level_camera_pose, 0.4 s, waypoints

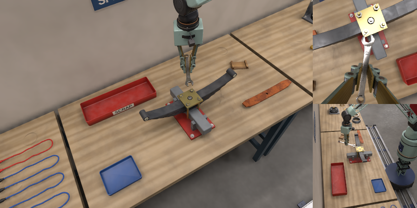R 84 770 806, 1 100 -1, -100 2 3, 16. Base. Camera 960, -7 79 61, 100 9 0
R521693452501600499400502503016 B500500500

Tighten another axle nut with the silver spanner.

R521697451500600500400500499000
